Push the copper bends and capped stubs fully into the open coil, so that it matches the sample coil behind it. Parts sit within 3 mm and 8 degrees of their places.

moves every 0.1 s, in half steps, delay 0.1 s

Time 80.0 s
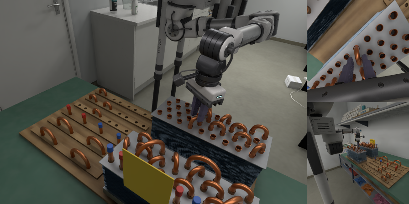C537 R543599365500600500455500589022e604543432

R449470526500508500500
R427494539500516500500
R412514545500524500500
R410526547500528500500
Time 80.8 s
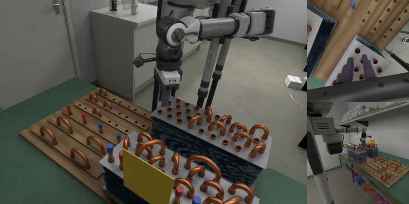C537 R514599379500600499480501598022e594541423

R410536547500530500500
R410538547500530500500
R410538547500532502500
R410538547500532502500
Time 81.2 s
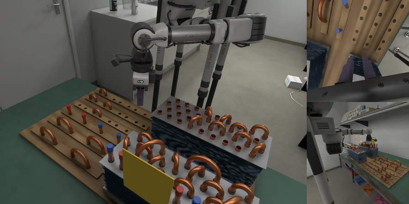C537 R493608391500600499505501600022e579544411

R408538548500530500500
R410538545500530500500
R410538545500530500500
R410540545500532502500
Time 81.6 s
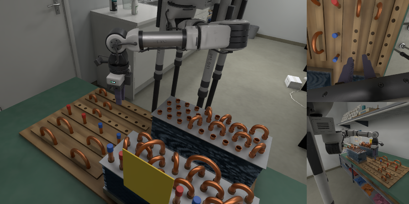C537 R476615399500600499525500597022e566547404

R410540547500532502500
R416542545500530500500
R429542537500526500500
R445542528500520500500
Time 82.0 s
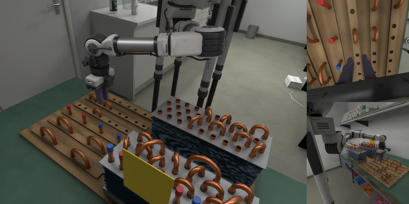C537 R457623409500600500546500589022e546552399

R470538516500512502500
R489530506
R500516500
R500506500500500500500
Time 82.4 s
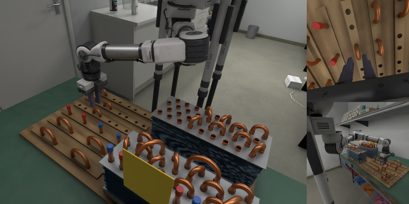C537 R450631413500600500554500584022e538557398

hold
hold
R502512498
R502526498
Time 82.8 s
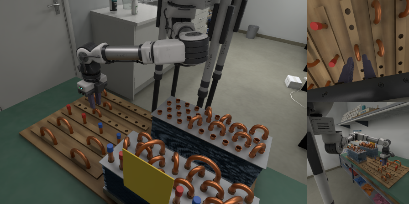C537 R450632413500600500555500584022e538557398

R500534500
R500532500
R500524500
R500514500
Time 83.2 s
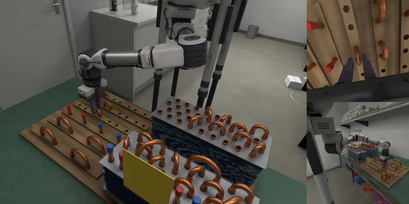C537 R450639412500600500554500584022e537561397

R500506500
hold
R500500500500500500478
hold
hold
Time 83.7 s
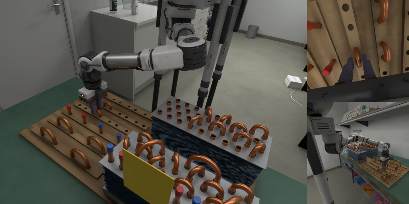C537 R450640412500600500554500584022e537561397

hold
hold
hold
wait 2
R500480500
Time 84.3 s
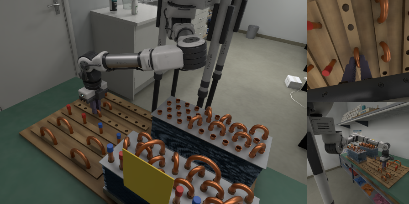C537 R450640412500600500554500584012e537561397

R504460499
R521444493500492500500
R540438484500482500500e549472505
R565434472500474500500
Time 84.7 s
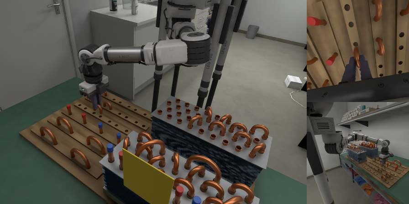C537 R453631411500600500551501586012e539557398

R580434466500472500500
R590436463500470500500
R590440463500470500500
R592440462500470498500
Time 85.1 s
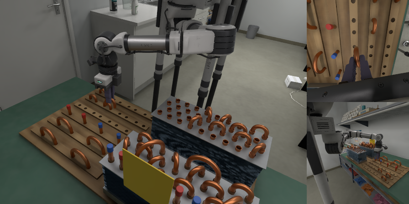C537 R469618404499600499532501595012e557550401

R592440462502470498500
R592442462502470500500
R592444462500468500500
R594446462500468498500
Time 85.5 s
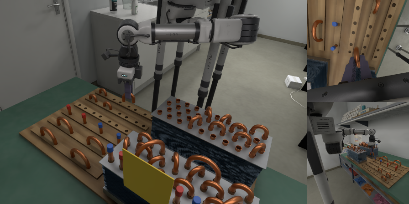C537 R489605397499600500511500599012e576543410

R597450460500470498500
R599460457500470500500
R603468457500470500500
R603478457500470498500
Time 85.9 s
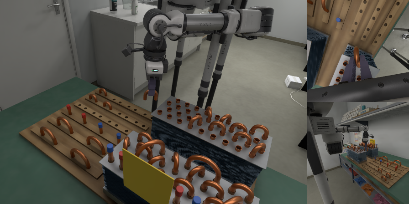C537 R512595387499600499486500599012e595539424

R605484456500470498500
R605492456500470498500
R603498457500470500500
R588506463500474500500
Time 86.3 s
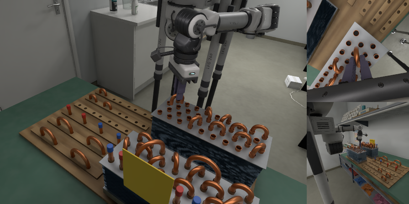C537 R531593379500600499467501594012e603539432

R571514472500478500500
R542522484500486498500
R517526493
R502518498
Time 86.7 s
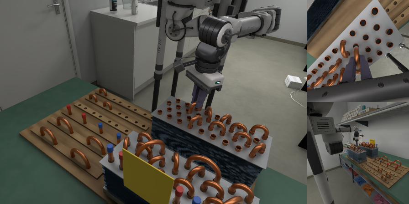C537 R544596374500600500455500589012e608541438

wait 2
R500500500
hold
R500506500
R500514500
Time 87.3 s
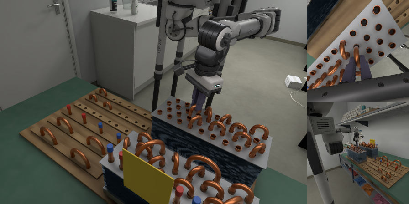C537 R544598374500600499455501589012e608542438

R500520500500500502500
R500520500
R500518500
R498514500
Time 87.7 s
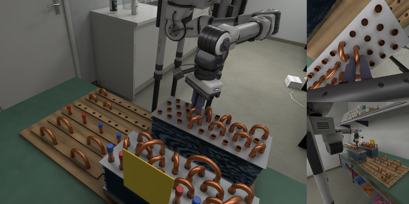C537 R544602374500600500455500589012e609544438

hold
R500504500
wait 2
R500502500500500500510
R500500500
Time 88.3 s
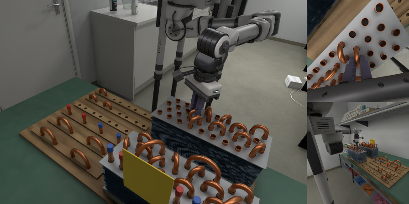C537 R544603374500600499455500589012e609544437

hold
hold
hold
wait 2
R500480500
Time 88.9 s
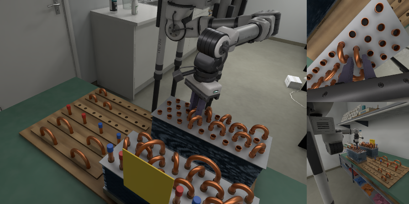C537 R544603374500600499455500589022e609544438

R498460500
R489444508
R474444516
R448464532500508500500
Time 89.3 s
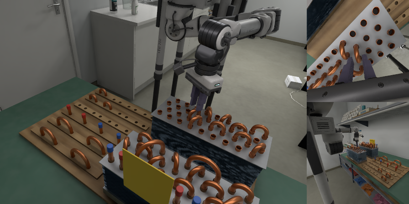C537 R543596374500600499455500589022e608541438

R426492545500516500500
R413518553500524500500
R409534558502530500500
R409542558502534500500
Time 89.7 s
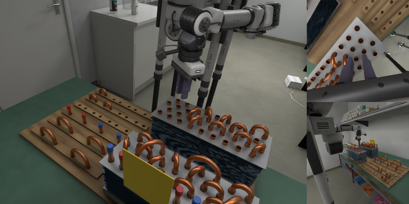C537 R529592383500600499464501593022e604538434

R409544556500536500500
R409544556500536500500
R409544558500534500500
R407544558500534502500
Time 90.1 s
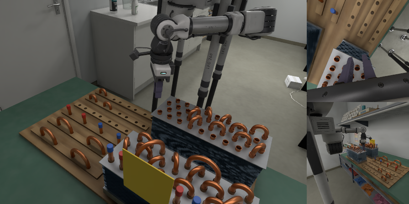C537 R510601395500600499489501599022e595540424

R409544558500534502500
R409542556500534502500
R409542556500536500500
R409544556500536500500
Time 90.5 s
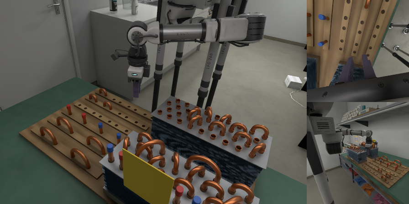C537 R491611407500600499513501599022e581543412

R409544556500534500500e400530452
R409546556500534502500
R413546553502534502500
R426546547500530502500
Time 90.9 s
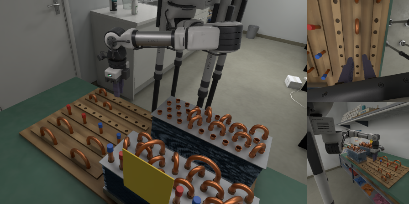C537 R472620418500600499538501592022e559549402

R441544537500524500500
R467540521500516500500
R487534508
R498520500
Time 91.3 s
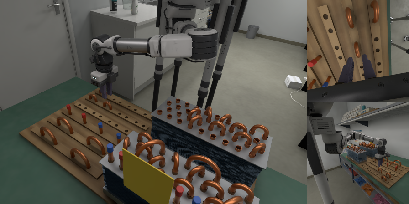C537 R459630426500600500554500584022e543555398

hold
hold
hold
R500512500
R500526500500500502500
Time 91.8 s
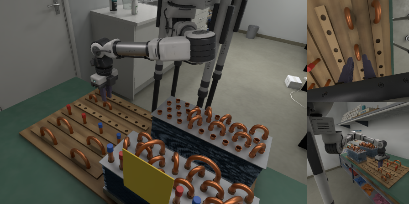C537 R459632426500600500554500584022e543556398

R500534500
R500534500
R500524500
R500514500
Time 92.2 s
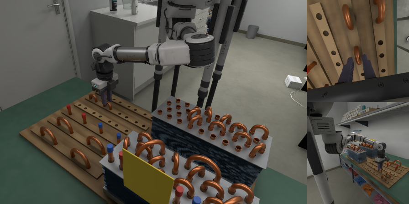C537 R459639426499600500554500584022e542559398

hold
hold
R500500500500500500478
hold
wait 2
